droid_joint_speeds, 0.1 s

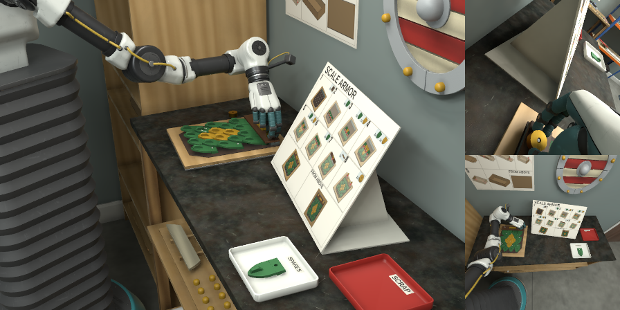R joints 38 20 46 -20 -97 107, 467 -521 49, 1 0 -100, -52 -86 0, 20, tips 15 28 124, 24 63 125, 6 64 125, -10 40 64, -21 39 58. Torso joints 456. Base. Camera -688 -1567 748, 62 65 -44, 71 -71 -4

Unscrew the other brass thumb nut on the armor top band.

[-0.73, 0.12, 1.13, 0.11, 0.40, -1.18, 0.94, 0.000, 0.000, 0.000, -0.001, -0.013, -0.005, 0.000, 0.000, 0.000, 0.000, 0.000, -0.017, 0.000, 0.000, 0.000, 0.000, 0.000, 0.000, 0.00]
